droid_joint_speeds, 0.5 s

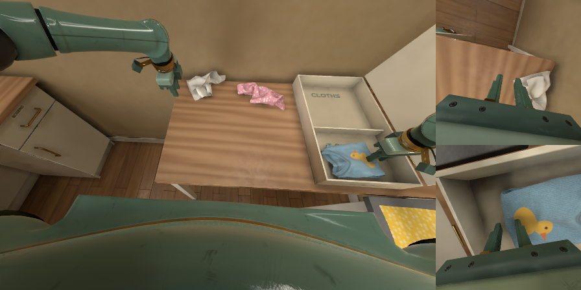R joints 77 87 -97 96 99 -75 30, 363 -565 34, 0 -13 -99, -8 99 -13, 28. L joints 104 32 -115 85 110 -74 -16, 580 196 111, 17 0 -98, 98 0 17, 26. Torso joints 317. Base. Head 3 64. Camera 137 4 532, 44 3 -90, 6 -100 0

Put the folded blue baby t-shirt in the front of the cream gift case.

[0.01, 0.03, 0.05, -0.03, 0.00, -0.08, -0.04, 0.75, 0.00, 0.00, 0.00, 0.00, 0.00, 0.00, 0.00, 0.77, 0.000, 0.000, 0.000, 0.000, 0.00, 0.00]
